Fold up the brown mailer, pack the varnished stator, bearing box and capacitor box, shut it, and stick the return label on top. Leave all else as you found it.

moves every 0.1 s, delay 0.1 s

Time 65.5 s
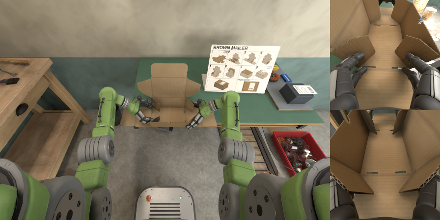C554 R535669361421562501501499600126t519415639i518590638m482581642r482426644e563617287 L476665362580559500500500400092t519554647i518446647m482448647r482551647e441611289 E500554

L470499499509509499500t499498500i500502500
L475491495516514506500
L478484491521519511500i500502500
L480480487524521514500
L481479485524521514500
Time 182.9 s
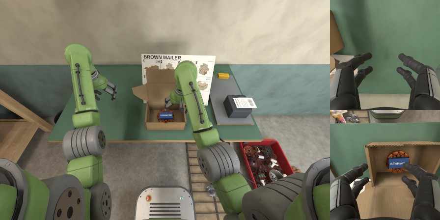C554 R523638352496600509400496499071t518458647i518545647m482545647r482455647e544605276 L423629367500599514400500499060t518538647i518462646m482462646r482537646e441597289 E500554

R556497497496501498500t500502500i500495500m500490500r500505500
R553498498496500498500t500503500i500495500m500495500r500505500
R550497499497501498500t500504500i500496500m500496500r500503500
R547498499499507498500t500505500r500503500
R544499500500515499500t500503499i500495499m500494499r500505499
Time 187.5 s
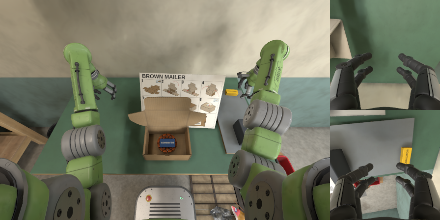C554 R613636379504599509508490599052t518466647i518534647m482534647r482467647e578586307 L423629367499599514400500499060t518538647i518462646m482462646r482537646e440596291 E500554

B544502501
B538502501
B532501501
B524501500
B515500500
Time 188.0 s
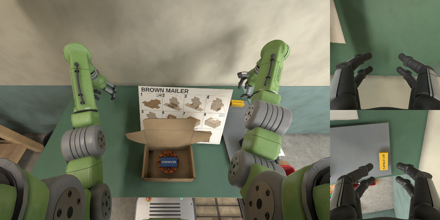C554 R613636379504599509508490599052t518466647i518534647m482534647r482467647e578586304 L423629366499599514400500499060t518538647i518462646m482462646r482537646e441596288 E500554

B507500500
hold
hold
hold
hold
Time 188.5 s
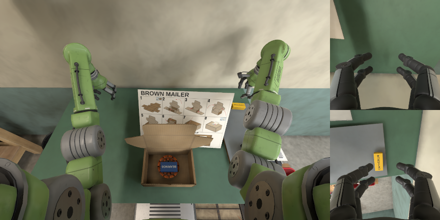C554 R613636379504599510508490599052t518466647i518534647m482534647r482467647e578586304 L423629367499599514400499499060t518538647i518462646m482462646r482537646e440596288 E500554

hold
hold
hold
hold
R502511493498500501500
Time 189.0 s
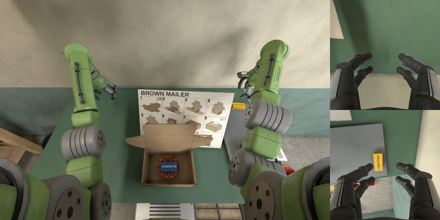C554 R613636379504599509508490599052t518466647i518534647m482534647r482467647e578586304 L423629367499599514400500499060t518538647i518462646m482462646r482537646e441596288 E500554

R505523489495501502500
R506530488494501503500
R505528491494501503500
R502527494
R500523498
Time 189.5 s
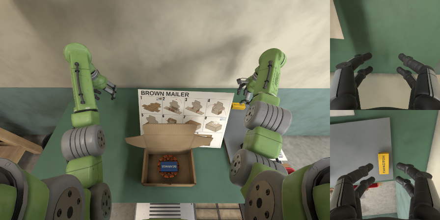C554 R615648375500600501509499600052t518466647i518534647m482534647r482467647e581589305 L423629367499599514400499499060t518538647i518462646m482462646r482537646e440596288 E500554

R499522498500500500500
R499521499
R500519499
R500516499
R499509499
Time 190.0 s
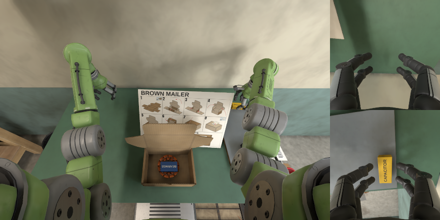C554 R615659375500600500509500600052t518466647i518534647m482534647r482467647e581594306 L423629367499599514400500499060t518538647i518462646m482462646r482537646e441596288 E500554

hold
hold
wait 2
R500499499
Rt500505500i500494500m500494500r500506500
Rt500511500i500489500m500489500r500512500
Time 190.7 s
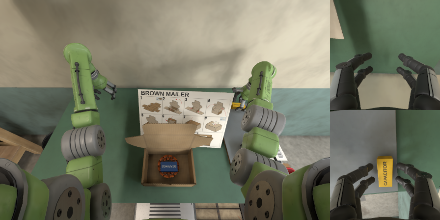C554 R615661375500600500509500600052t518466647i518534647m482534647r482467647e581595305 L423629367499599514400500499060t518538647i518462646m482462646r482537646e441596288 E500554

Rt500512500i500488500m500488500r500513500
Rt500505500i500495500m500495500r500504500
Rt500504499i500493498m500493498r500507498
Rt500509497i500486495m500485495r500514495
Rt500514495i500480492m500479492r500521492
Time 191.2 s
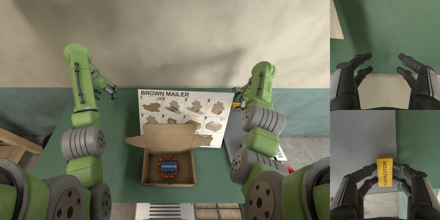C554 R615661375500600500509500600031t518477647i518524646m482524647r482477647e581595305 L423629367499599514400500499060t518538647i518462646m482462646r482537646e441596288 E500554

Ri500481493
Ri500482494m500481494
hold
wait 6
R499495499e500502501
R499490498
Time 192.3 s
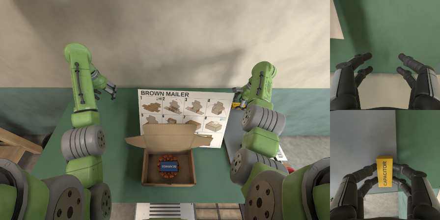C554 R615660375500600500509500600029t518478646i518522646m482522646r482478646e581595305 L423629367499599514400499499060t518538647i518462646m482462646r482537646e440596288 E500554

R499482498
R499474499
R500468499
R499466498502500499500
R499466498504500498500
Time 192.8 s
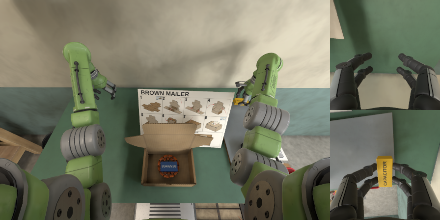C554 R615647375501600502509498600029t518478646i518522646m482522646r482478646e580589305 L423628367499599514400499499060t518538647i518462646m482462646r482537646e440596288 E500554

R499468498505500498500
R499471498505500498500
R500477498504500498500
R499485498
R500493499501500499500
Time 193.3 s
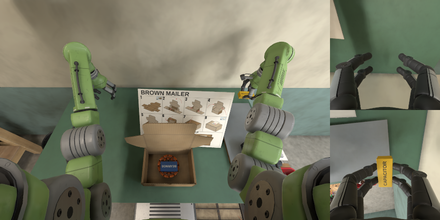C554 R615635375504599509509490599029t518478646i518522646m482522646r482478646e579587301 L423628367499599514400500499060t518538647i518462646m482462646r482537646e441596288 E500554

hold
hold
hold
R499498498
hold
B495500500
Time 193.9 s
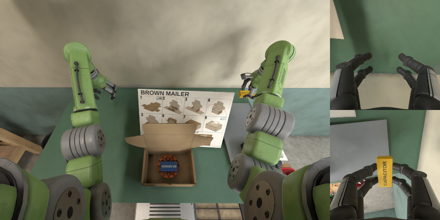C554 R615634375505599510509490599029t518478646i518522646m482522646r482478646e578587301 L423628367499599514400499499060t518538647i518462646m482462646r482537646e441596288 E500554

B485500500
Re502505504 B473500500
B462499499
B452499499
B444499499
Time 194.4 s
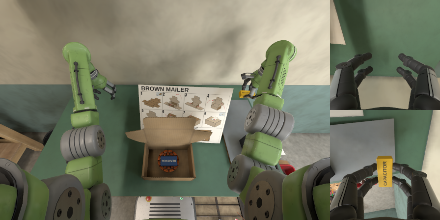C554 R615634374505599509509490599029t518478646i518522646m482522646r482478646e579587296 L423629365500599514400500499060t518538647i518462646m482462646r482537646e441595283 E500554

B437500500
B433499499
B429499499
B429499499
B429500499
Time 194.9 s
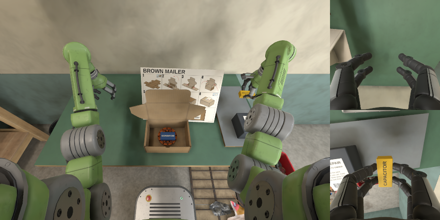C554 R615634375505599509509490599029t518478646i518522646m482522646r482478646e579587297 L423628367499599514400500499060t518538647i518462646m482462646r482537646e441596284 E500554

B431499499
B436499499
B442499500
B451500499
B460500499
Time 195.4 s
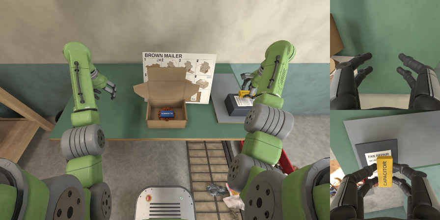C554 R615634376505599510509490599029t518478646i518522646m482522646r482478646e579587300 L423628368499599514400499499060t518538647i518462646m482462646r482537646e440596288 E500554

B470500499
B481499500
hold
hold
hold
